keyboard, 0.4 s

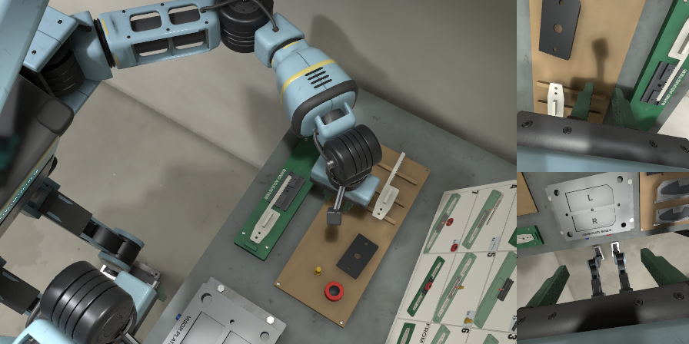R -196 786 107, 0 100 0, -49 0 -87, 110. L 122 993 380, 0 100 0, -86 0 51, 30. Base. Camera 1044, -3 91 41, 100 3 0

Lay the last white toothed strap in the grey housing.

L> d78 f2 w16
